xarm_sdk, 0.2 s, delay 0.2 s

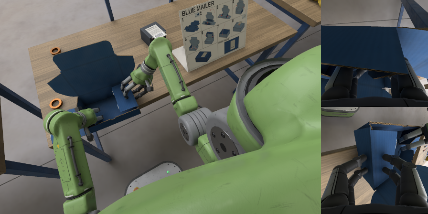R 485 -96 874, 4 59 -81, 8 80 59, 35, tips 18 -25 146, 18 26 146, -18 28 147, -18 -25 147. L 488 98 825, 45 -19 -87, 16 98 -14, 0, tips 16 9 145, 18 -6 141, -18 -5 141, -18 6 142. Base. Camera 82 -31 1483, 40 -22 -89, -48 -88 0
right.set_servo_cartesian([485.4, -96.0, 874.0, 143.7, -0.7, 175.1])
right.set_gripper_position(239)
right.move_thumb(18.4, -25.2, 146.4)
right.move_index(18.4, 26.3, 146.2)
right.move_middle(-18.4, 27.8, 147.2)
right.move_ring(-18.4, -25.0, 146.7)
left.set_servo_cartesian([487.7, 98.2, 825.0, -171.2, 28.0, 175.0])
left.set_gripper_position(0)
left.move_thumb(15.9, 8.7, 144.8)
left.move_index(18.4, -5.6, 141.1)
left.move_middle(-18.4, -4.7, 141.5)
left.move_ring(-18.4, 6.1, 142.4)
base.move(0.0, 0.0, 0.0)

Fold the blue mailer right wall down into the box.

right.set_servo_cartesian([482.8, -97.5, 860.0, 145.8, -0.8, 175.1])
right.set_gripper_position(149)
right.move_thumb(18.4, -25.3, 146.4)
right.move_index(18.4, 23.2, 146.5)
right.move_middle(-18.4, 21.2, 147.3)
right.move_ring(-18.4, -24.9, 146.8)
left.set_servo_cartesian([486.8, 96.8, 812.9, -170.6, 27.5, 175.4])
left.move_thumb(17.5, 0.6, 141.9)
left.move_index(18.4, 7.4, 134.7)
left.move_middle(-18.4, 7.0, 135.3)
left.move_ring(-18.4, -5.9, 136.4)
base.move(-0.1, 0.0, 0.0)
